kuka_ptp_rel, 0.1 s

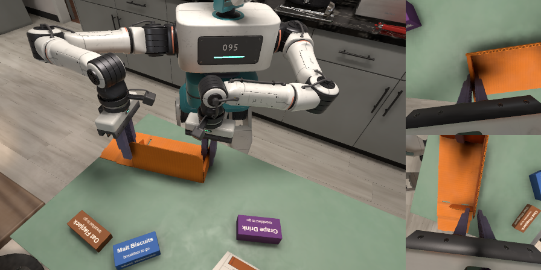R joints 112 69 -100 116 -78 96 -23, 389 -317 81, 0 0 -100, 94 -34 0, 24. L joints 85 -3 -80 85 83 -100 67, 396 -87 21, 1 0 -100, -34 -94 -1, 9. Torso joints 230. Base. Camera 856 -164 608, -70 9 -71, 10 99 2

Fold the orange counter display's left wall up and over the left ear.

R: PTP_REL {A1 0.15, A2 3.99, A3 0.64, A4 1.32, A5 -0.65, A6 0.88, A7 -6.86}
R: GRIP(0.1)
L: GRIP(0.0)
